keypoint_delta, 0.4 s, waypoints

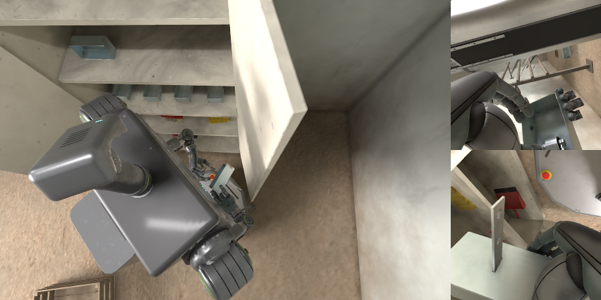R -140 1311 155, -52 -39 76, -35 91 23, 85, tips 17 6 148, 25 108 149, 5 109 149, -14 110 144, -33 107 130. L -190 1273 223, 84 33 -43, 39 18 90, 42, tips 18 -25 149, 28 -85 149, 8 -86 149, -12 -48 79, -26 -47 71. Camera 1994, -8 96 27, 100 8 0

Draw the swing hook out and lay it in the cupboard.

R500499500494514503504488495t497533496i500480500m500490499r501492500l500500501 L510508507502486491495511502t500500500i500500500m500500500r500500500l501500499
